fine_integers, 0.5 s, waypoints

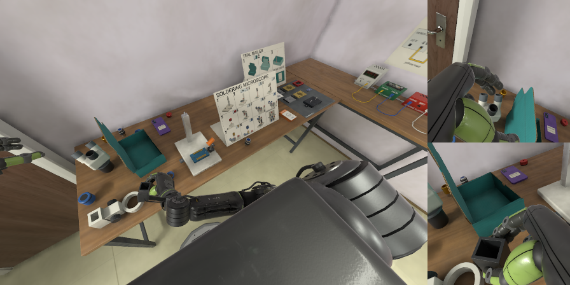R 387 92 110, 40 66 -63, 86 -52 0, 31, tips 15 19 125, 24 64 126, 6 66 126, -10 41 65, -22 40 59. L 469 264 387, 52 -64 -57, -78 -63 0, 68, tips 15 -5 125, 24 -88 126, 6 -88 125, -10 -40 65, -21 -39 59. Base. Head -29 53. Camera 86 -34 665, 53 -30 -80, -49 -87 0
38674,9202,11032,-21891,-12332,-10357,3139,1487,1872,12482,2418,6437,12616,608,6585,12584,-988,4070,6546,-2155,3959,5902,46945,26398,38661,22383,-10668,11688,6753,1527,-548,12471,2392,-8814,12552,646,-8790,12534,-953,-4005,6540,-2139,-3886,5928,0,0,0,-5103,9223

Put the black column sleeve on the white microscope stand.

39444,8147,13982,-21739,-12613,-10313,1384,1683,4007,12020,2280,5676,12323,615,5602,12208,-983,4066,6031,-2096,3963,5512,46950,26417,38653,22388,-10673,11692,6751,1533,-556,12473,2386,-8867,12541,650,-8864,12533,-954,-4005,6519,-2086,-3876,5855,0,0,3,-5101,9221
